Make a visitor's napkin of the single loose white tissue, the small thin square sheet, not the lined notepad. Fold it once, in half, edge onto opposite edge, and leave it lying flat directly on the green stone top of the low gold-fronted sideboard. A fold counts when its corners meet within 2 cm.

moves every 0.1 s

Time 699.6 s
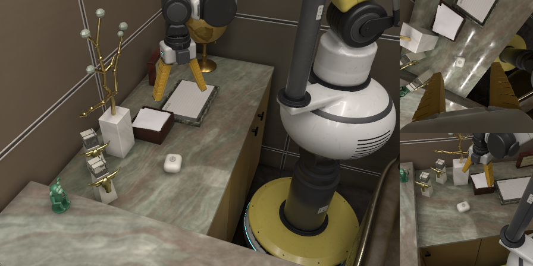C541 R487651467500600500593500537111e563517476

hold
R499501501500499500500
R498503503500497500490
R495507506500494500500
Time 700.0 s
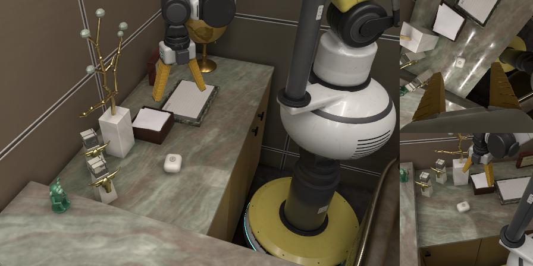C541 R486652468500600500592500540111e562517476

R492512509500490500480
R489516512500486500500
R487518514500484500469
R486519516500482500500
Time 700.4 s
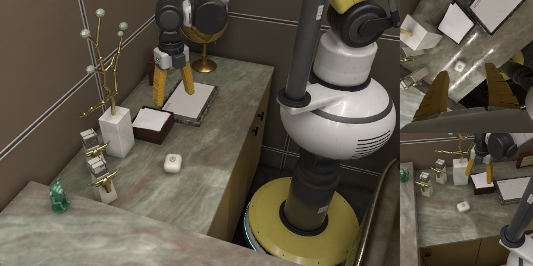C541 R482659473500600500581500558081e555522477

R486520516500482500482
R486520516500482500500
R486520516501482500489
R485521516501482500500
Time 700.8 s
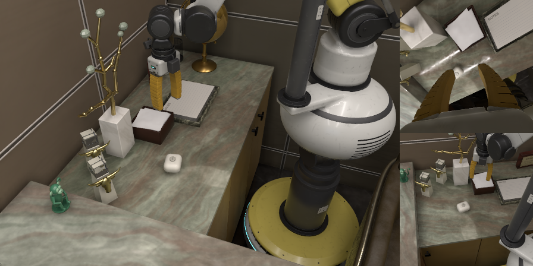C541 R476668480500600500562500578060e546528480

R486520516500482500488
R487519515500482500500
R488516513500482501490
R490514510501483501500
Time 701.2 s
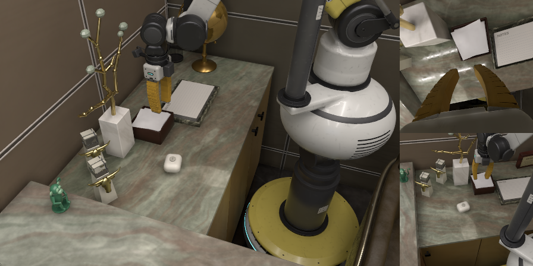C541 R470676486500600499539501592040e538535483

R491512510501483500497
R490514511500487500500
R487518514500493500500
R484522515500497500500
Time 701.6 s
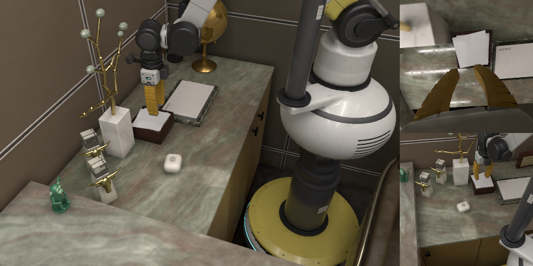C541 R465683492500600500524500597038e533541486

R482524515
R485520512
R490514508
R495507504
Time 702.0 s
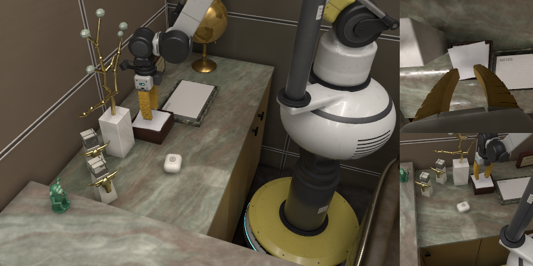C541 R460691496500600500523500597038e527550489

R497503502
hold
hold
hold
R500501501
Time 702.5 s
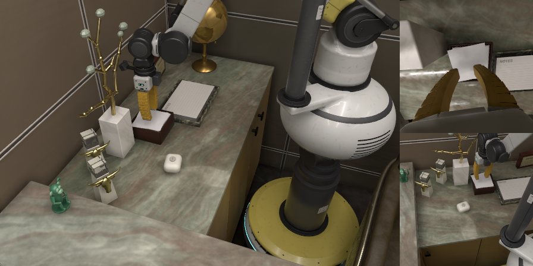C541 R459691497500600500523500597038e526551489

R500503502
R500505502
R500505502
R500505502
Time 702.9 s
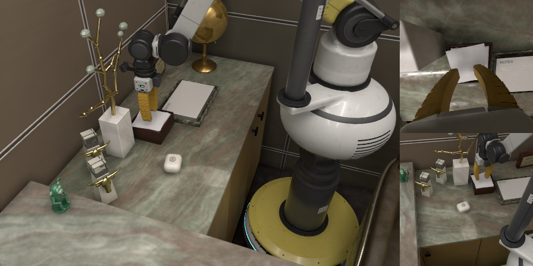C541 R459693497500600500523500597038e525552490

R499505503
R499505503500499500500
R500505502
R500505502
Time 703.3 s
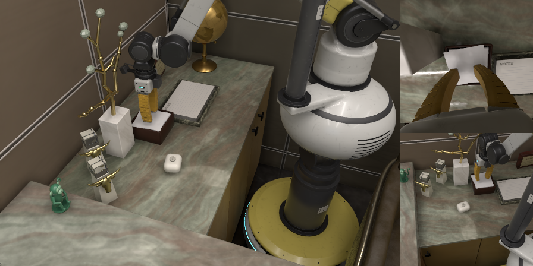C541 R459695499500600500522500597038e524554491

R499506502
R499506502
R500505501
R500505500
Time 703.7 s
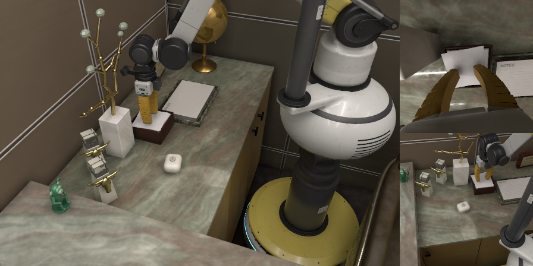C541 R459698499500600500522500597038e523556491

R500506500
R500506500
R500505500
R500505500
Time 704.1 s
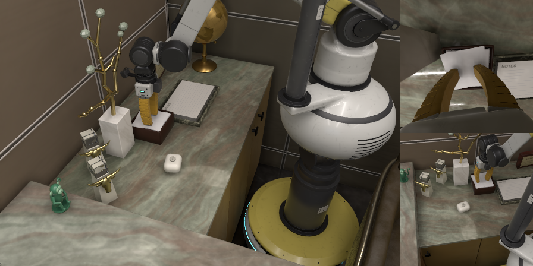C541 R459700499500600500522500597038e522558491

R500500500
hold
hold
hold
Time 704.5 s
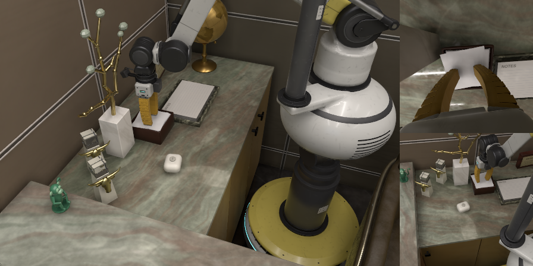C541 R459700499500600500522500597038e522558491

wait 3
R500501500500500500494
hold
R500501500500500500493
R500501500500500500504
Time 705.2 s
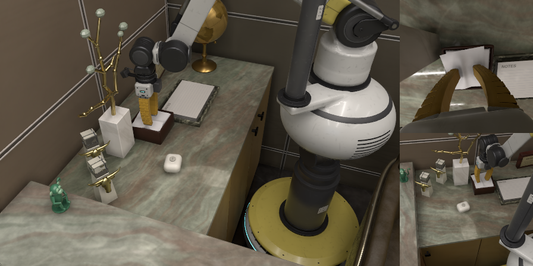C541 R459700499500600500522500597032e522558491

R500501500500500500508
hold
R500501500500500500497
hold
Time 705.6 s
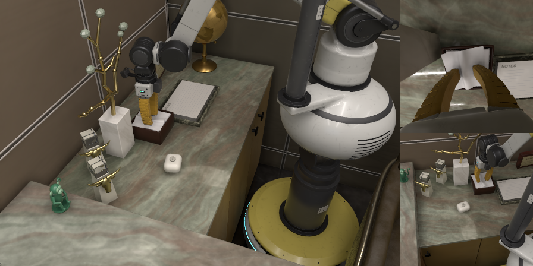C541 R459700499500600500522500597034e522558491

hold
R500501500500500500495
hold
hold
R500501500500500500493
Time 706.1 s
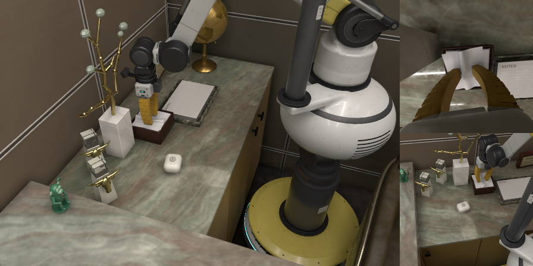C541 R459700499500600500522500597030e522558491

hold
R500501500
hold
R500501500500500500495
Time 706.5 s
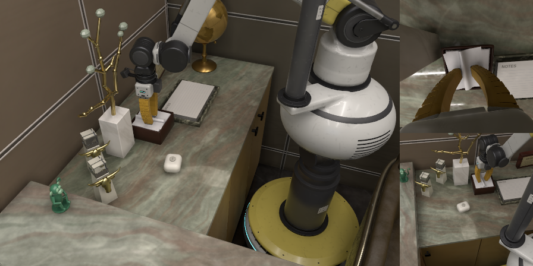C541 R459700499500600500522500597021e522558491

hold
hold
hold
R500501500500500500494
hold
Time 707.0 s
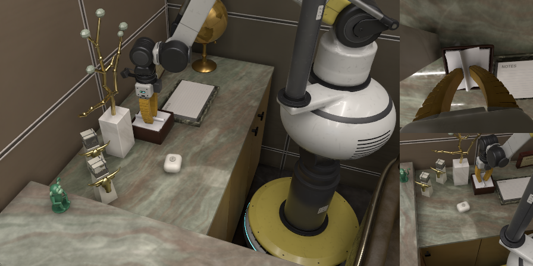C541 R459700499500600500522500597016e522558491

R500501500
hold
R500501500500500500495
hold
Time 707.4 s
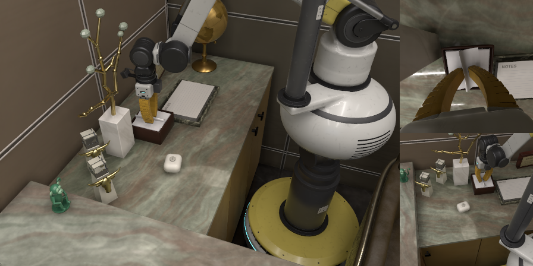C541 R459700499500600500522500597011e522558491

hold
hold
R500501500500500500496
hold
R500501500
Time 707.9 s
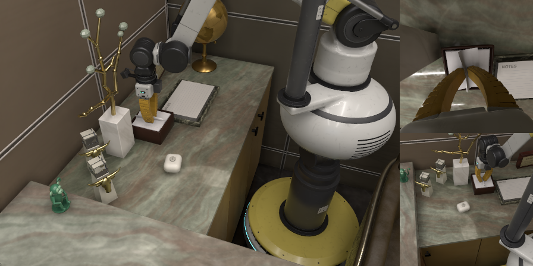C541 R459700499500600500522500597006e522558491

hold
R500501500500500500497
R500500500
hold
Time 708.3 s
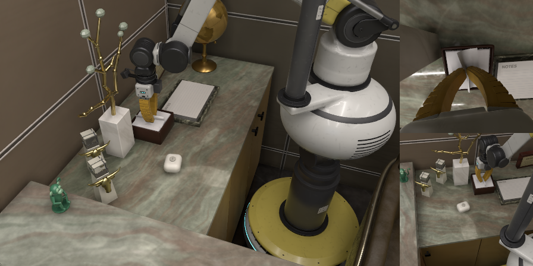C541 R459700499500600500522500597001e522558491

hold
hold
hold
hold
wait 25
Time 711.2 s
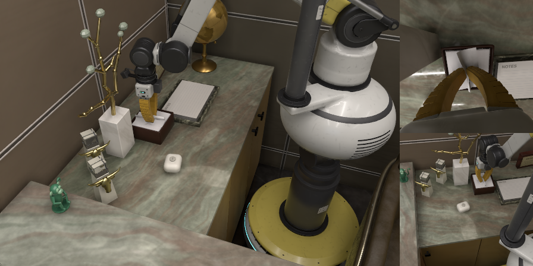C541 R459700499500600500522500597001e522558491

hold
hold
hold
hold
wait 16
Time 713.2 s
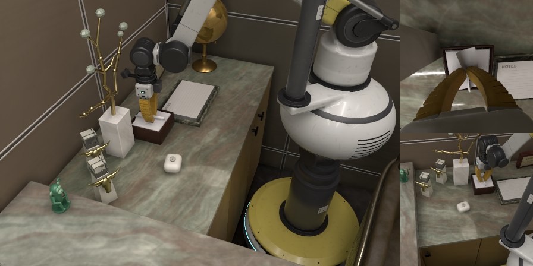C541 R459700499500600500522500597001e522558491

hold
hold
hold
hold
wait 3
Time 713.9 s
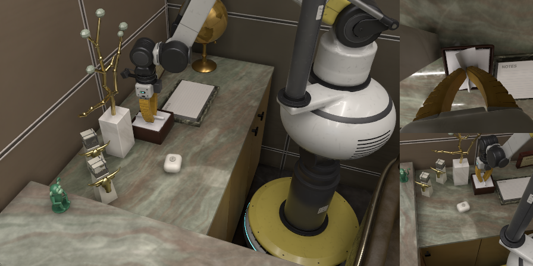C541 R459700499500600500522500597001e522558491

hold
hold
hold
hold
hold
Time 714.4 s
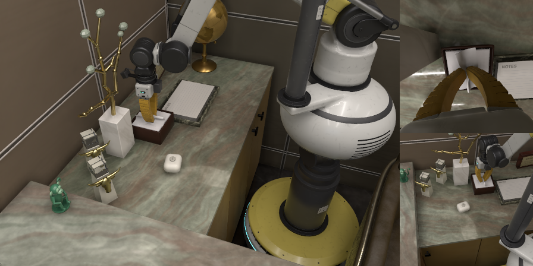C541 R459700499500600500522500597001e522558491

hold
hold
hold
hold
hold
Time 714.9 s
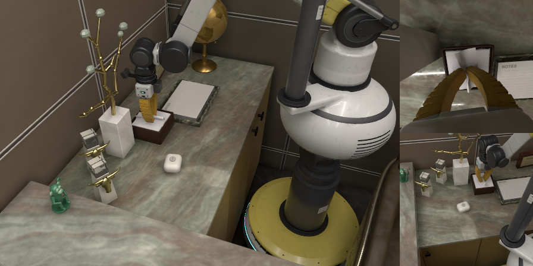C541 R459700499500600500522500597001e522558491

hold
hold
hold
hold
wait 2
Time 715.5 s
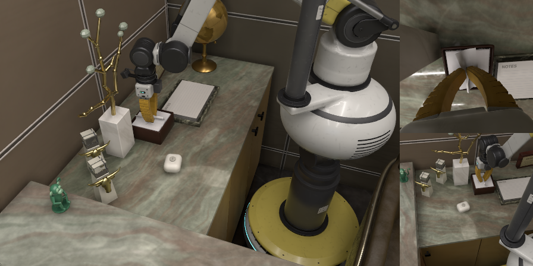C541 R459700499500600500522500597001e522558491

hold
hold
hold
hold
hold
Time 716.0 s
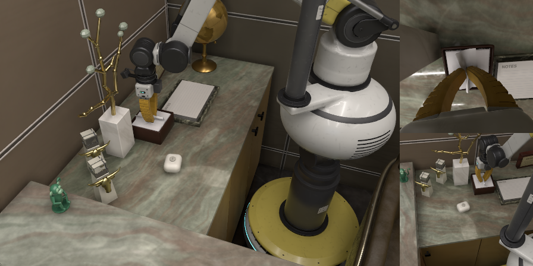C541 R459700499500600500522500597001e522558491

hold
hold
R500495500
R500490499
R500482499501500503500
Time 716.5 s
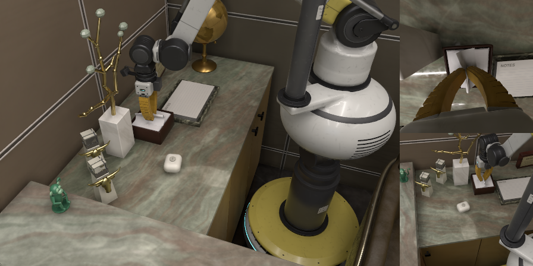C541 R459697499499600500522500597001e523556491

R501475497501500506500
R504472490501500507500
R507476484501499506500
R508486482498495502500
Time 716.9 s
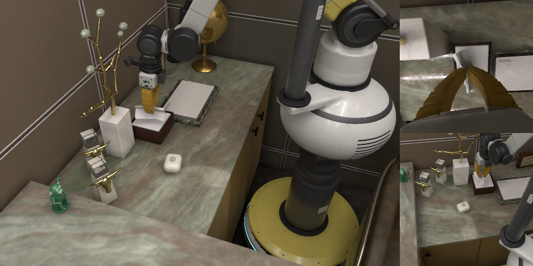C541 R461686494491600501521501598001e530545488

R509496481494490498500
R512502474491487496500
R517503464490485496500
R520503460490485496500
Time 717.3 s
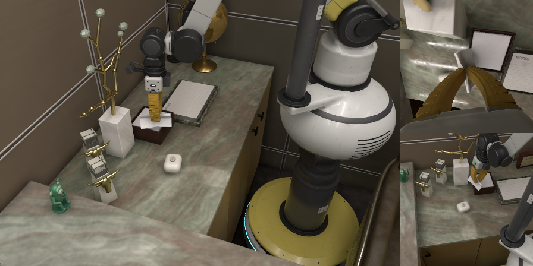C541 R467687481497599488501512599001e531544486

R520504460489485495500
R519504460489485494500
R520504459489485494500
R520503459489485495500
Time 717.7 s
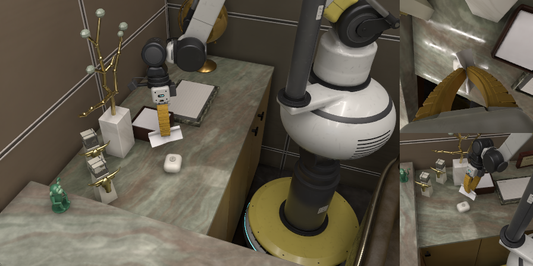C541 R475689464508596474482527594001e529546482

R520503460489485495500
R520503459490484495500
R520504459490484495500
R520503460489485494500
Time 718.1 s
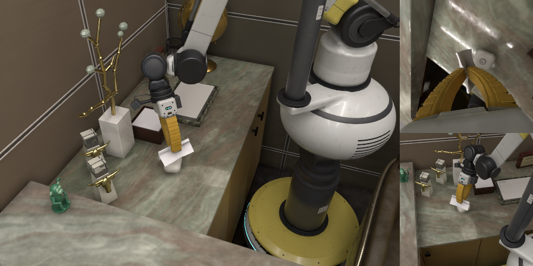C541 R483690449519592465465540585001e527550476

R520503460489485494500
R520504460489485495500
R520504461489485495500
R515502469490485495500
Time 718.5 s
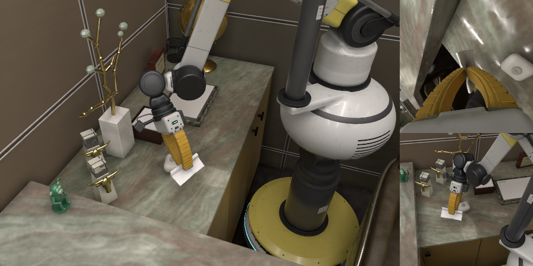C541 R492691430537583457450556566001e524556468

R511502477490486495500
R510504480493490496500
R510506480496495497500
R511510478498498499500
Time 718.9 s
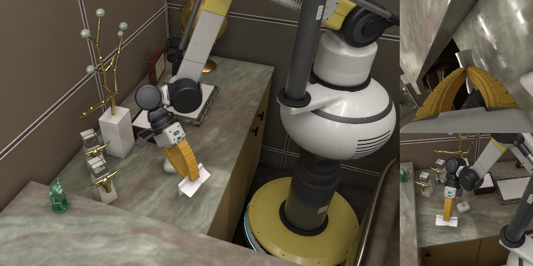C541 R497693421546577456445564554001e522562463

R511516477
R510520478
R509521481
R507517486
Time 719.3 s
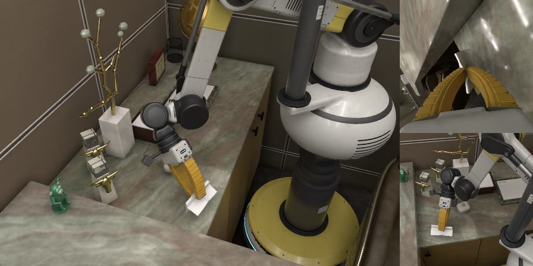C541 R501701413546577455445564553001e520569456

R504512491
R502507495
hold
hold
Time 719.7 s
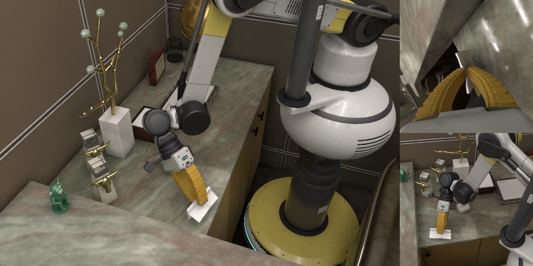C541 R502704410546577455445564553001e520572454

hold
hold
hold
hold
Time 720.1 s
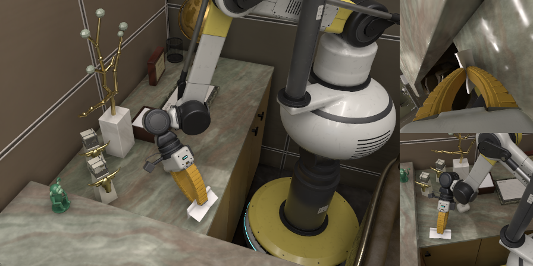C541 R502704410546577455445564553001e520572454

hold
hold
R497502503
R494503506
R491504508
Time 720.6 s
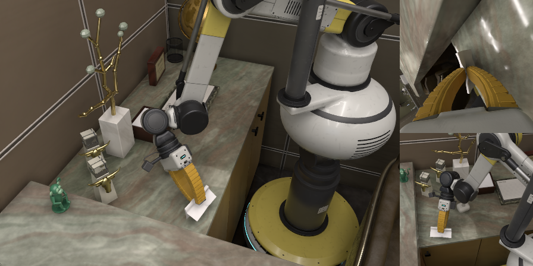C541 R500705412546577455445564553001e519572455

R491505509
R490506510
R490506510
R490506510
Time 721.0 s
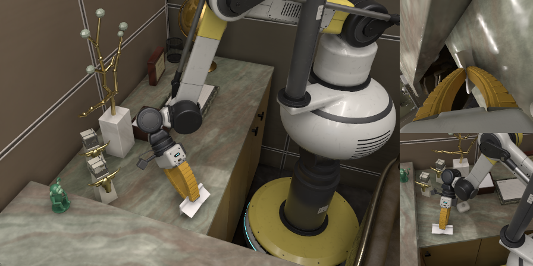C541 R496707416546577455445564553001e518575458

R490505510
R490505510
R490506510
R489506510
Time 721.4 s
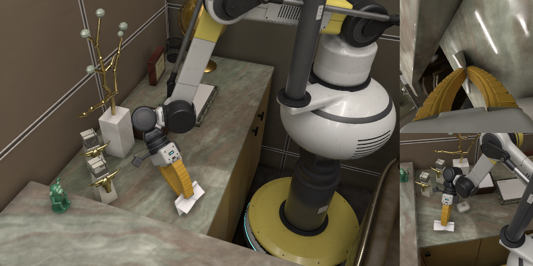C541 R491710421546577455445564553001e516579461

R489506509
R491505508
R493504507
R496502504
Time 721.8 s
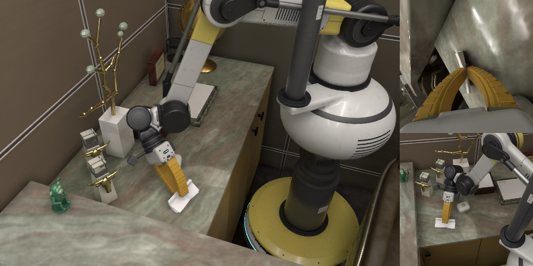C541 R488712424546577455445564553001e515582464

hold
hold
hold
hold
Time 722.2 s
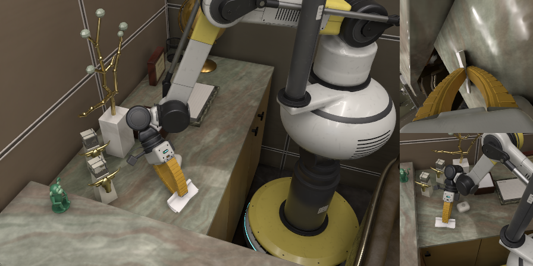C541 R487712424546577455445564554001e515582464

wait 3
R500499500500500500515
R500498500
R501497500
R501497499
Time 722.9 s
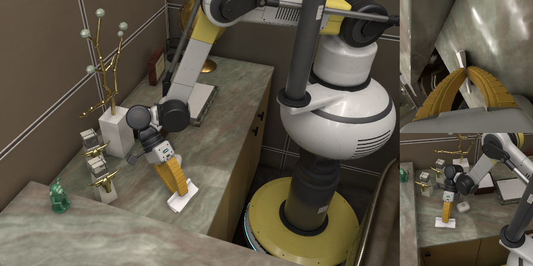C541 R488711424546577455445564554009e515581464

R501498499
R500499500
R498498503
R494496505
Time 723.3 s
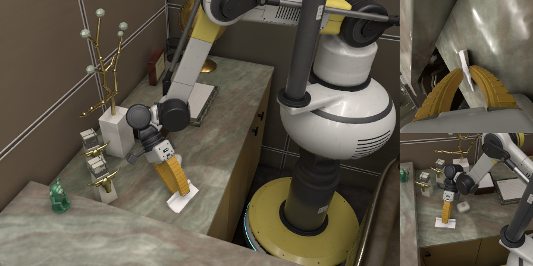C541 R487710424546577455445564554017e515580464

R492495508
R491493509
R492487507
R495483504
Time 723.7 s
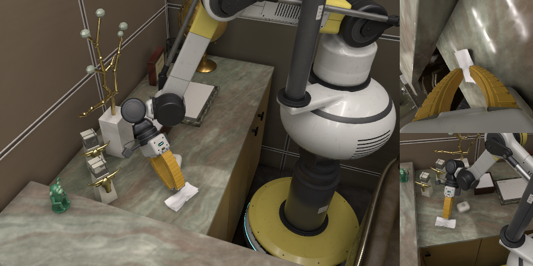C541 R484707427546577455445564553016e515578466

R499485502
R500488500
R500493500
hold
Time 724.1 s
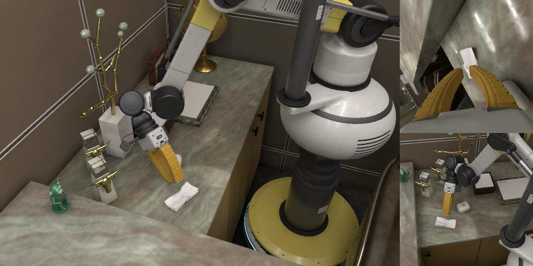C541 R484701428546577455445564554016e516574467

R500500500
hold
R500500500500500500507
R500496500
R499492501500500500527
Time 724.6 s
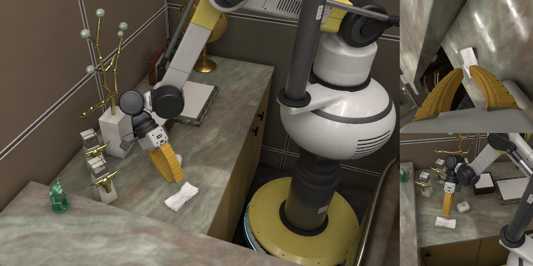C541 R484701428546577455445564554016e516573467

R498484502
R497478503500500499540
R497474503500500500537
R497475503500500500519
